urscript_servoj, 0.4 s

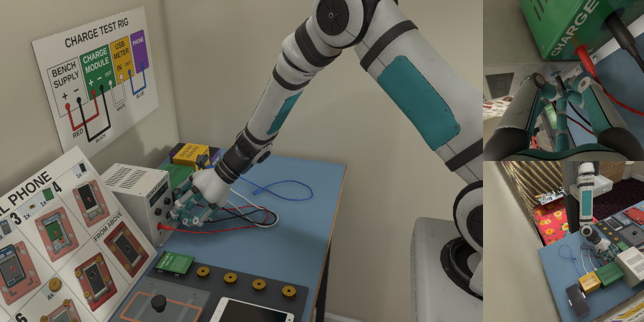R joints 31 44 103 85 43 83, 693 -172 42, 63 40 -67, -78 25 -58, 0, tips 0 -1 128, 13 -3 147, 9 9 132, -9 6 132, -18 -6 147. Torso joints 647. Base. Camera 272 520 647, 30 -81 -50, -94 -33 -4
servoj([0.5438, 0.7746, 1.7938, 1.4763, 0.7465, 1.4540])
rq_move(254)
set_thumb([0.000, -0.001, 0.128])
set_index([0.013, -0.003, 0.147])
set_middle([0.009, 0.009, 0.132])
set_ring([-0.009, 0.006, 0.132])
set_little([-0.018, -0.006, 0.147])
set_torso([0.647])
set_base([0.000, 0.000, 0.0000])

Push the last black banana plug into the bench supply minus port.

servoj([0.5298, 0.7639, 1.8241, 1.5822, 0.7102, 1.4077])
rq_move(255)
set_thumb([0.000, 0.002, 0.126])
set_index([0.015, -0.007, 0.145])
set_middle([0.004, 0.004, 0.127])
set_ring([-0.001, 0.001, 0.127])
set_base([0.000, 0.000, 0.0004])
